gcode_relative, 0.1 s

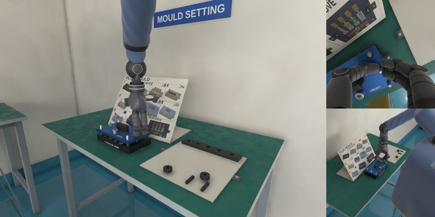R 669 -193 839, 0 0 -100, -26 -96 0, 4, tips 0 -15 159, 15 9 159, -15 15 161. Base. Camera 378 -854 1136, 51 82 -26, 85 -53 -1

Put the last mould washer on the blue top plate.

G91 G1 X0.0 Y0.0 Z0.0 A0.0 B0.0 C0.0 S0.8
M100 (thumb) 0.0 -1.0 0.8
M100 (middle) 0.0 1.4 0.2
